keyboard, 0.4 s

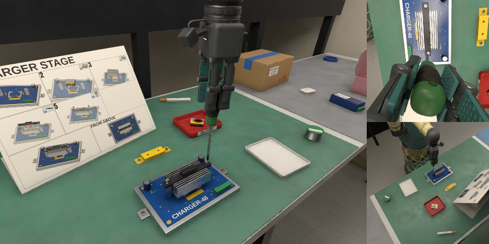R 68 197 439, -1 100 0, -28 0 96, 31. Base. Camera 440, 1 51 86, 100 -3 0

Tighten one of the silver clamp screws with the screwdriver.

> r1 s2 i1 q49 x9
